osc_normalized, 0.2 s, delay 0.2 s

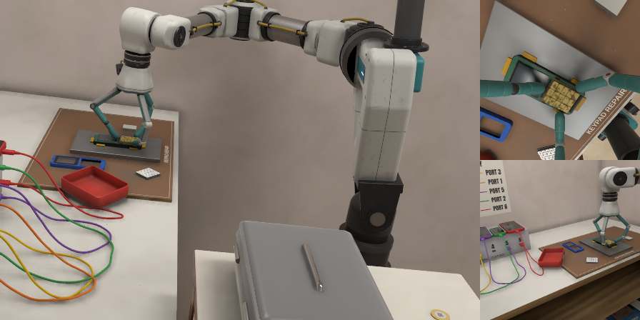R 574 -142 13, 0 1 -100, -99 -13 0, 49, tips 0 -30 169, 27 16 170, -27 16 170. Base. Camera 305 1325 597, 0 -93 -36, -99 -6 15

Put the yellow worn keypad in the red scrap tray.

[0.000, 0.000, 0.000, 0.000, 0.000, 0.000, 0.54, 0.000, 0.027, -0.015, -0.021, -0.010, -0.008, 0.013, -0.006, -0.009, 0.000, 0.000, 0.000]
